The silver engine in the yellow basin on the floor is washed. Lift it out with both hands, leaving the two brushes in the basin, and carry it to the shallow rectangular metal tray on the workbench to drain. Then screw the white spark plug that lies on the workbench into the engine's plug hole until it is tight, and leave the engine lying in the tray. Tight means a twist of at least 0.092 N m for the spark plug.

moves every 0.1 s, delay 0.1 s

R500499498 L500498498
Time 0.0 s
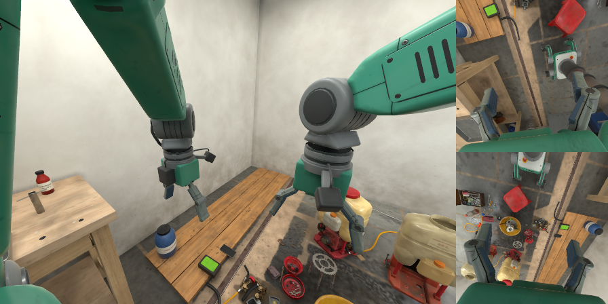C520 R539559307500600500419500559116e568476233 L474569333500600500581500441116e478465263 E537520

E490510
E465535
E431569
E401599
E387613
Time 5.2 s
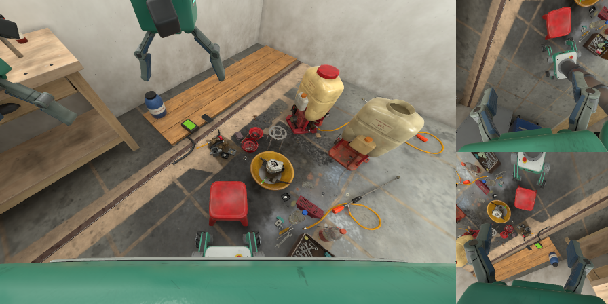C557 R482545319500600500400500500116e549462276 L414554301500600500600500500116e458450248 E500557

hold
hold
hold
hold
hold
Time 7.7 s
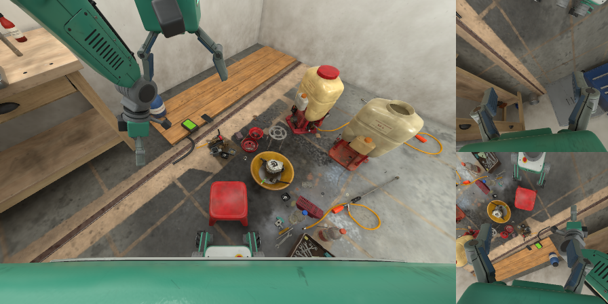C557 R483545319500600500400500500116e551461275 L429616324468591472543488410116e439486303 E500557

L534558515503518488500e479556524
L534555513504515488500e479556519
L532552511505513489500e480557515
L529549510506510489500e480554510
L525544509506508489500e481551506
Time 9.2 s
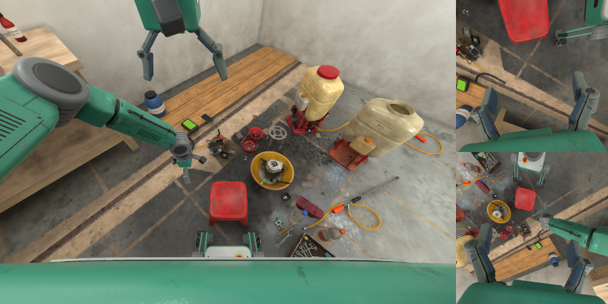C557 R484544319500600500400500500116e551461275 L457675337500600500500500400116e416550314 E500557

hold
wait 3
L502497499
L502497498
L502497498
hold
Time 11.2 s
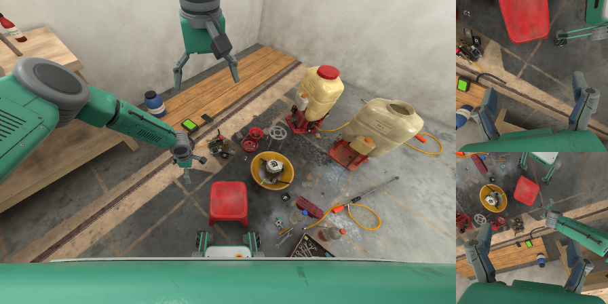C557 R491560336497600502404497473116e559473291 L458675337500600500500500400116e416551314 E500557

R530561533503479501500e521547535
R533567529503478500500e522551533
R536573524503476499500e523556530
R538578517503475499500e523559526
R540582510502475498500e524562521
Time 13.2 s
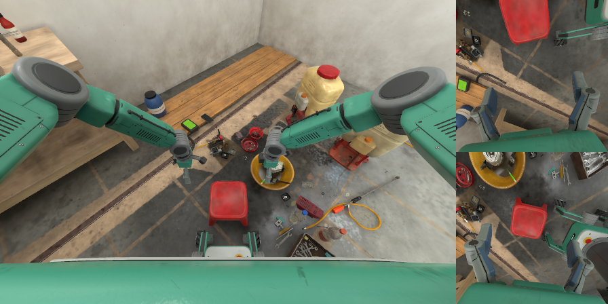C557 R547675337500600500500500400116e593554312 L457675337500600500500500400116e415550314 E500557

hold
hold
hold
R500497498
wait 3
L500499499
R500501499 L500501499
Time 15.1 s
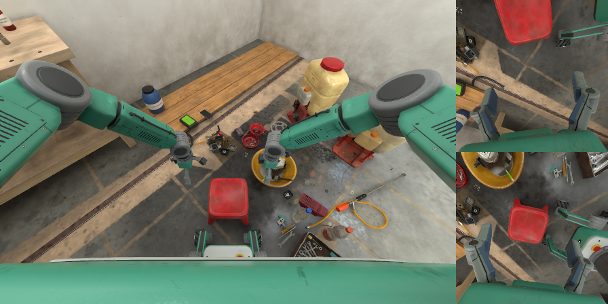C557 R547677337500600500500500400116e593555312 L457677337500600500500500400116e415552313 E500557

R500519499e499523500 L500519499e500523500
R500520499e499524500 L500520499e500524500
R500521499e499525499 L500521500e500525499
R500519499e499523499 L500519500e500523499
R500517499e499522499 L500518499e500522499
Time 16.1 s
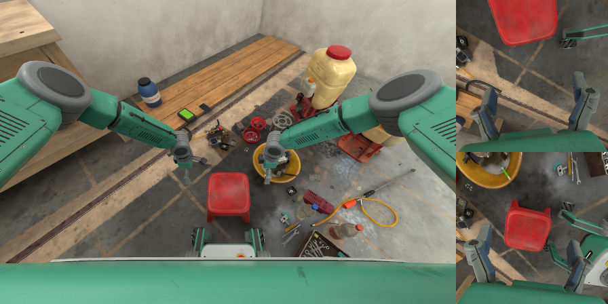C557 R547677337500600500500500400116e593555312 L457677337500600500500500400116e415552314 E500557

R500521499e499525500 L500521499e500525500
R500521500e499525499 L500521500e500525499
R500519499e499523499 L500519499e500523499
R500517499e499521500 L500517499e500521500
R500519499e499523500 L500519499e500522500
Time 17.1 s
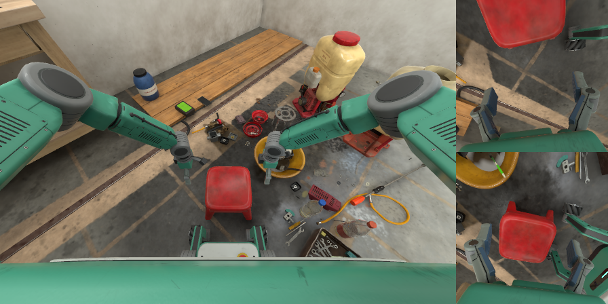C557 R547677337500600500500500400116e593555312 L457677337500600500500500400116e415552314 E500557

R500520499e499524500 L500520499e500524500
R500521499e499525500 L500521499e500525499
R500519499e499523500 L500519500e500523500
R501520499e499524499 L500520499e500524500
R500519500e499523499 L500518499e500522500
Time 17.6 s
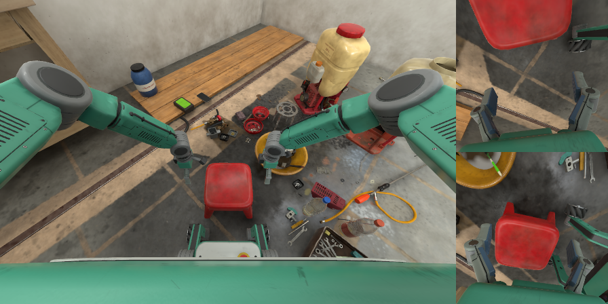C557 R547677337500600500500500400116e593554312 L457677337500600500500500400116e415551314 E500557

R500518500e499522500 L500517499e500521500
R500519499e499523500 L500519500e500523500
R500520499e500524500 L500521499e500525499
R500519499e500523500 L500519499e500523500
R500515499e501521500 L500515499e498520500
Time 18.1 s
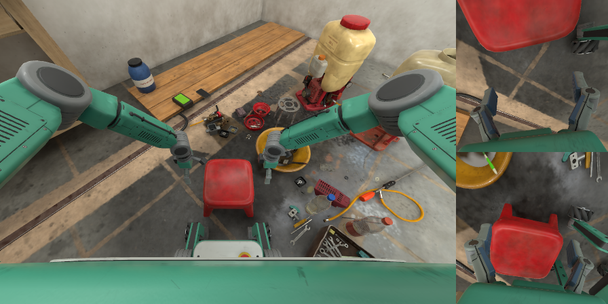C557 R547677337500600500500500400116e593554312 L457677337500600500500500400116e415551314 E500557

R500512500e502517500 L500512500e498517500
R500508500e500512500 L500508500
R500504499e499508500 L500505499
R500501499
hold
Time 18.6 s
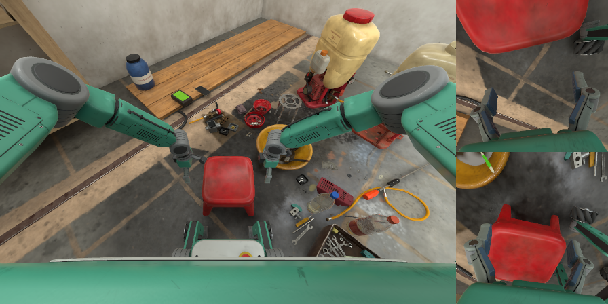C557 R547675337500600500500500400116e593554313 L457675337500600500500500400116e415551314 E500557

hold
R500501499500500500460 L500501499500500500460
R499510499500500500460 L501511499500501500460
R497522498500501499460 L503522500500501500460
R496531497 L504531500500501500500
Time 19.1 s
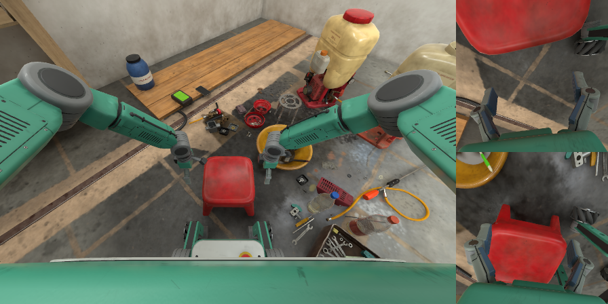C557 R547678337500600500500500400116e593555312 L458678337500600500499500400116e415552314 E500557

R495535497500501500500e485535491 L505535501501501500460
R494533498500501500464e486535489 L506533500501501500475
R493529499e485532489 L506529500
R492526500 L508526500
R492525499 L508525500
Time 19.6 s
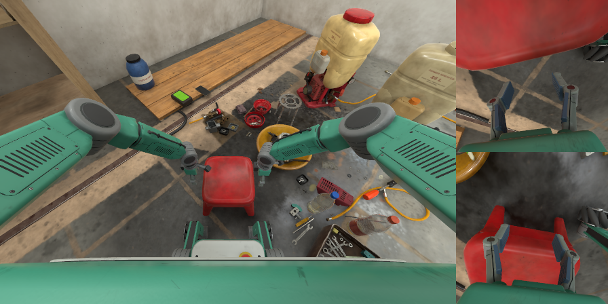C557 R543696336501600499498499400076e585571308 L460696338500600500498500400069e423569310 E500557

R492522499 L508522499
R494517500 L505517499
R497509500 L504509499
hold
hold
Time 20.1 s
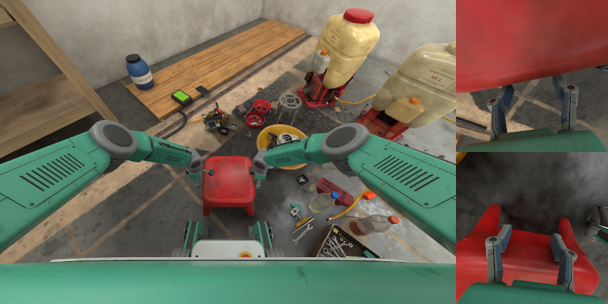C557 R541705336501600499498499400070e577582303 L464705337500600500498500400069e429581304 E500557

hold
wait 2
L499499500
hold
L499498500
L500498500
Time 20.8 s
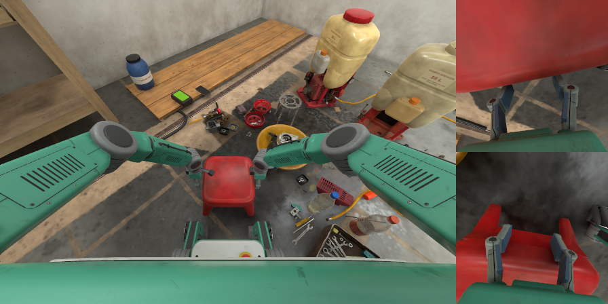C557 R541705336501600499498499400070e577582303 L463705338500600500498500400069e429581304 E500557

hold
R499498499
R497498499 L503498499
R495498499 L505498499
R494498500 L506498499
R493498500 L506498499
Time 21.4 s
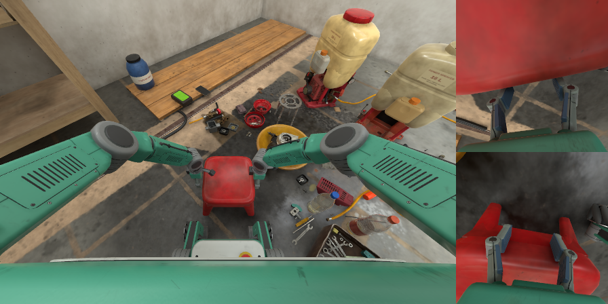C557 R540705336501600499498499400070e576582303 L465705338500600500498500400069e430581304 E500557

R493499500 L506498499
R494499499 L505498499
R492499499 L507498499
R492497499 L507497499
R492492499 L507492500500501499500
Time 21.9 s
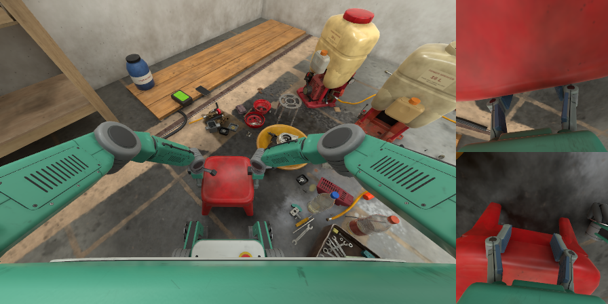C557 R538705337502600499499499400070e575582303 L466705338499600500499500400069e431581304 E500557

R492485499 L508485499
R492480500 L509479499
R492479500 L508479499
R492479500 L508480499
R492481500 L509482498
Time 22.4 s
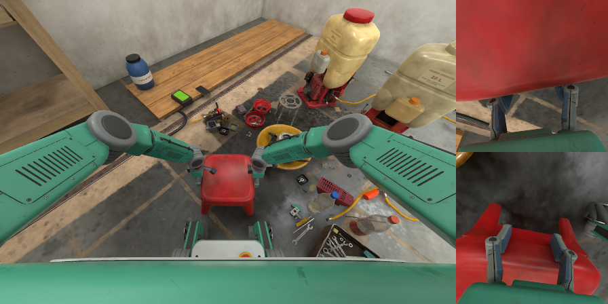C557 R538699336502600499498499400070e577576306 L466699338498600500498500400069e430574307 E500557

R492487500 L509487498
hold
hold
hold
B499499500
B494500500
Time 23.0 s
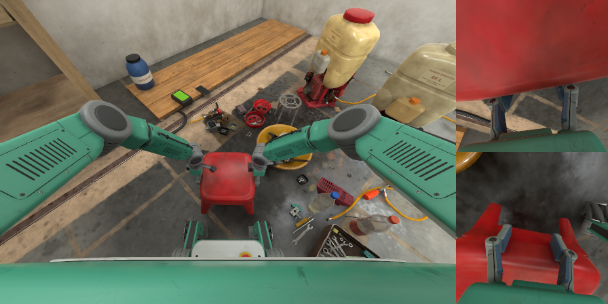C557 R538695336502600499499499400070e578572308 L466695338498600500499500400069e429570309 E500557

B487500500
B480500500
B474500500
B468501500
B462501500
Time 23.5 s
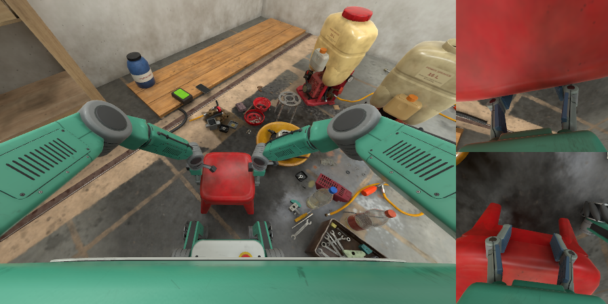C557 R538695336502600499499499400070e578572308 L466696338498600500499500400069e429570309 E500557

B456501500
B451501500
B446501499
B441501499
B437501500
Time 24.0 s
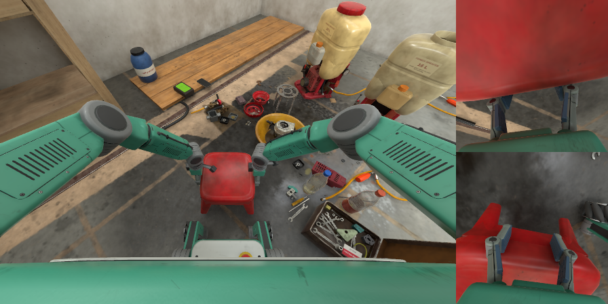C557 R538695336502600499499499400070e578572308 L466696337498600500499500400069e429570309 E500557

B433501500
B431501500
B429501500
B427501500
B425501500
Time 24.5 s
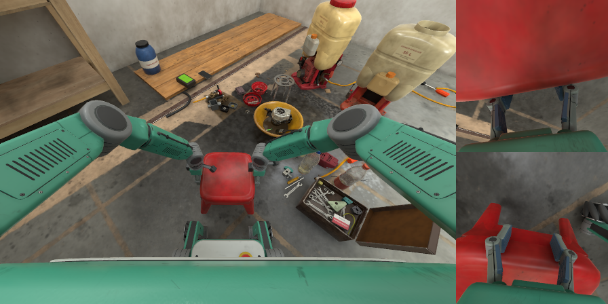C557 R538695336502600499499499400070e578572308 L466695338498600500499500400069e429570309 E500557

B425501500
B425501499
B426501499
B427501500
B429501500
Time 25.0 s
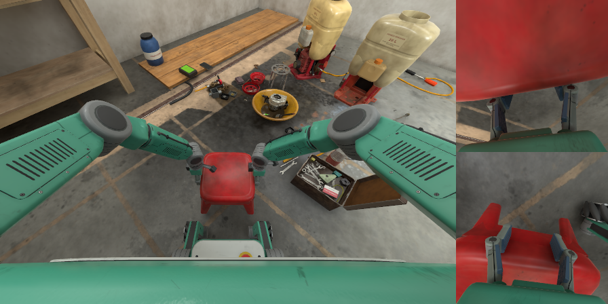C557 R538695336502600499499499400070e578572304 L466695338498600500499500400069e429570305 E500557

B432501500
B435501500
B438501500
B443501500
B447501500
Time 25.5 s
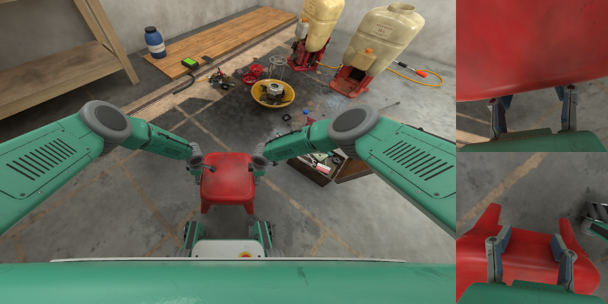C557 R538695336502600499499499400070e578572308 L466695338498600500499500400069e429570309 E500557

B453501499
B458501499
B464501500
B470500500
B476500500
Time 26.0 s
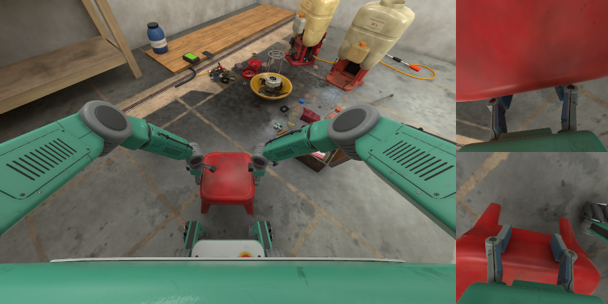C557 R538695336502600499499499400070e578572308 L466696338498600500499500400069e429570309 E500557

B483500500
B490501500
hold
hold
hold
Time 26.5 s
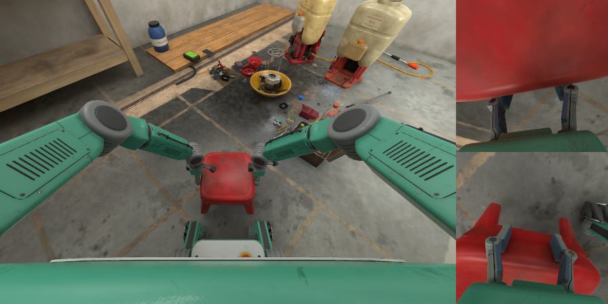C557 R538695336502600499499499400070e578572308 L466696338498600500499500400069e429570309 E500557

hold
R492505499 L508505499
R492514499 L508514499
R492516499 L508516498
R492511500501500502500 L509511499
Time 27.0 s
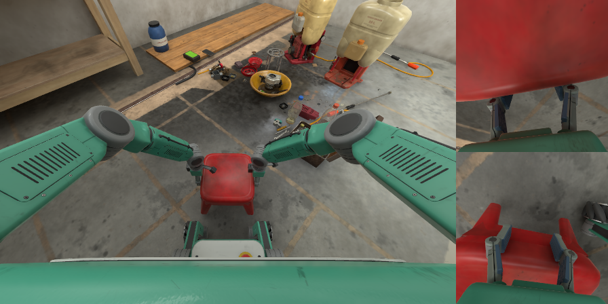C557 R538699336502600499498499400070e577576306 L466699338498600500498500400069e430574307 E500557

R492508500 L509508498
R492507499 L508507498
L508503498
R492498500
hold
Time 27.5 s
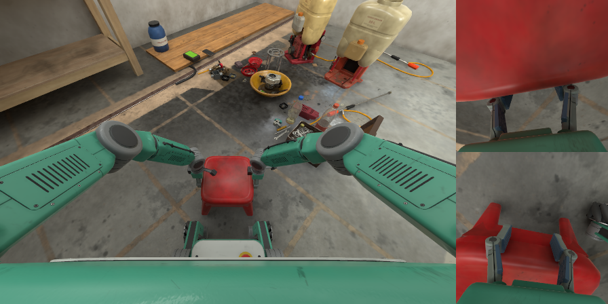C557 R538705336502600499498499400070e574582303 L466705338499600500498500400069e432581304 E500557

hold
R501497500 L500497499
R508495500 L492495499
R513485500 L488485500
R511474499e519477512 L490474500
R507464499e520469514 L494464500e483467515
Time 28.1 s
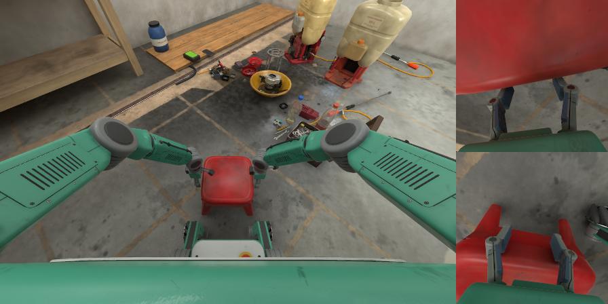C557 R542701336500600500498500400070e580575307 L463701338500600500498500400069e428574308 E500557

R505459499e518465514 L495459499e483463515
R504457500e516463513 L496457500e485462513
R504459499e514466510 L496458500
R503466499e512473506 L497465499
R502474499 L498474499
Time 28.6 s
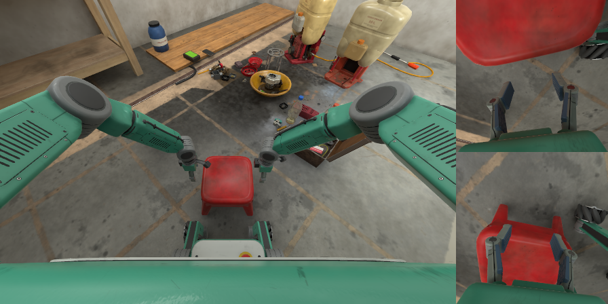C557 R544683336500600500498500400070e587559312 L460683338500600501498501400069e421557314 E500557

R501485499 L499486499
hold
hold
hold
L500498499
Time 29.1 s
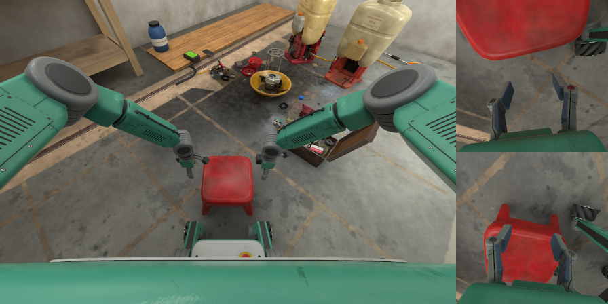C557 R544676336500600500498500400070e589553313 L460676338500600500498500400069e419551315 E500557

hold
B499502500
B499508499
B498516498
B497525498
B496534497
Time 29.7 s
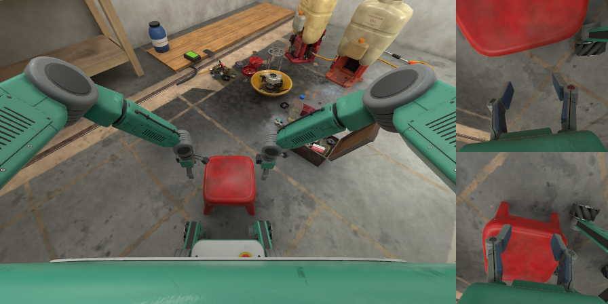C557 R543676336500600500498500400070e589553314 L459676338499600500498500400069e419550315 E500557

B495542496
B495549495
B494555495
B494560495
B493564494
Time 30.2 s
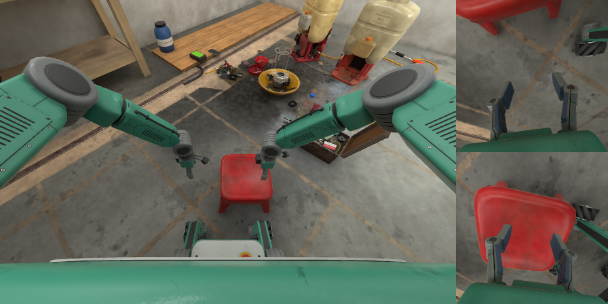C557 R543676336500600500498500400070e591553314 L459676338500600500498500400069e421551315 E500557

B493568494
B492570494
B492571494
B492572493
B493571493
